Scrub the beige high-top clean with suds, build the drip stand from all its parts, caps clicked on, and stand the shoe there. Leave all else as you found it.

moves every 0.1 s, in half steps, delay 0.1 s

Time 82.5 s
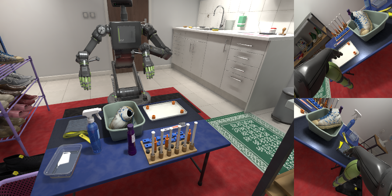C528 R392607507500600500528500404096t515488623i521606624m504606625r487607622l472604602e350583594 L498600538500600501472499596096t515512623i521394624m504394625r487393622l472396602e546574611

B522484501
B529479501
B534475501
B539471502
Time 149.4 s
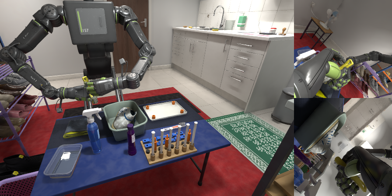C528 R426593429587495451549521585013t522535623i516565625m505562625r487557621l473559609e317544459 L426571428416512554554496584014t516463621i521433624m504433625r488436621l473433609e500547492

Lt501496499i500502500m500503499
Lt501496499i500502500
Ri499472488r501495497 Lt500493498i500505499m500505499r500502500l500502500
Lt500493498i500506499l500503500
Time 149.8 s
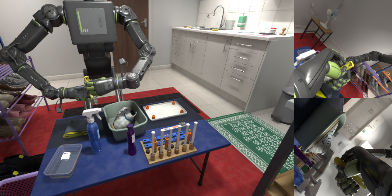C528 R426593429587495451549520585014t522535623i522566626m506563625r487559622l473559609e317544459 L426571428416512554554496584007t517458620i521436624m504436624r488436621l473434609e500547492

Rt498538479m499491496r501492496 Lt498509505i500505502m500502502r500504500l500505500
Lt499510505i500499502m500501502r500504500l500504500
Rt500540478i494472487 Lt499508504i500501501m500502501
Lt500496499i500503499
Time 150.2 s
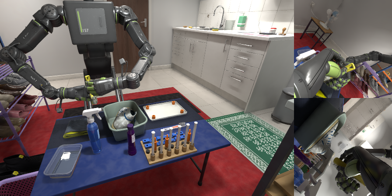C528 R426593429587495451549520585015t521533624i523565625m505562625r488559621l473559609e317544459 L426571428416512554554496584009t515464624i521440625m504440625r488441621l473439609e500547492

Lt502484494i499510497m501504498
Ri502475490m501491496r501495498 Lt503476490i499513495m501507497
Lt502485493i499508497m500504498
Lt499511504i500496502m500496502
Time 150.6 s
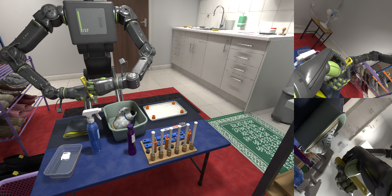C528 R426593429587495451549520585014t523534623i518565625m505561624r488555620l473559609e317544459 L426571428416512554554496584000t515452620i521444624m504445623r488442621l473439609e500547492

Li501497502m500497503
L502500502t500517503i501492501m500491502r500493500l499494500
Ri502473489m500492497r500497499 L510500498t500522501i500483500m500484500r500486500l498483500
L516498493m500484500l499485500
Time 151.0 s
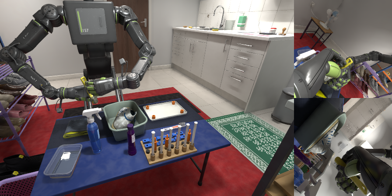C528 R426593429587495451549520585014t523534623i520566625m505561624r488556620l473559609e317544459 L427570427416512554554496584021t515471624i521435626m504435625r488435621l472432609e500546492

L509498490504500496500t500511500r500489500l501490500
Ri497472488r501494498 L504498490505498490500l501497500
L502496490507498488500
L504496490507498490500
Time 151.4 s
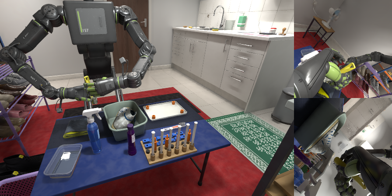C528 R426593429587495451549520585015t523534624i524565626m506562625r488558621l473559609e317544459 L428570425417515553552490585042t515482624i521425626m504425626r488424621l473422609e501544490

L502496490507498490500
Ri496471487 L502496492505498490500
L502498496504500494500
hold
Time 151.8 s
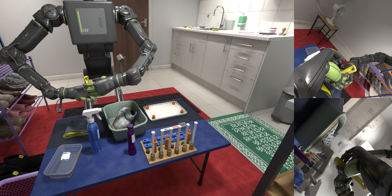C528 R426593429587495451549520585014t523534623i520565625m506562625r488557621l473559609e317544459 L429569422417518553551483584042t515482624i521425626m504425626r488424621l473422609e502541489

Ri501473489
hold
hold
Ri495471486m500493497r500493497
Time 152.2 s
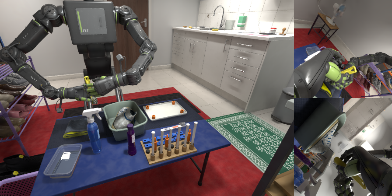C528 R426593429587495451549520585015t523533624i526565626m506562625r488558621l473559609e317544459 L428569422418518554551482584042t515482624i521425626m504425626r488424621l473422609e501541488

hold
L502502510494500506500
Rt499540478i498473488 L505504518487502513500
L503504522485502515500
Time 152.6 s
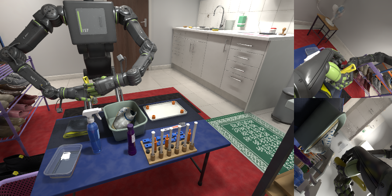C528 R426593429587495451549520585014t523534624i521565625m506562625r488556621l473559609e317544459 L429569423417517553552486585042t515482624i521425626m504425626r488424621l473422609e501542489

L499504522489502513500
Ri495472487 L491504522492502508500
Ri494472487r502492496 L483504519
L483504515
